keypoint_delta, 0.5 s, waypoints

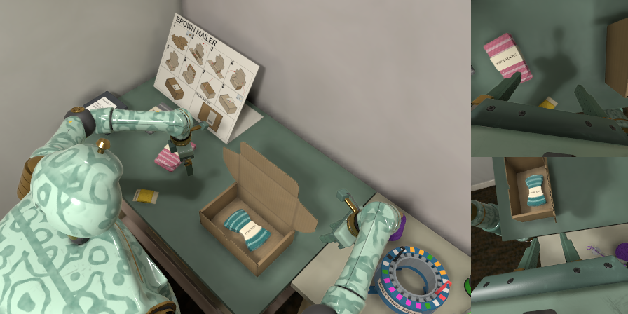R 263 1020 535, -37 88 29, 67 4 74, 41. L -171 1124 874, 1 100 9, 32 8 -94, 107. Base. Camera 1258, 0 79 62, 100 0 0

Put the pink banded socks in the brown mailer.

L434504614562491520429510434 B500500500
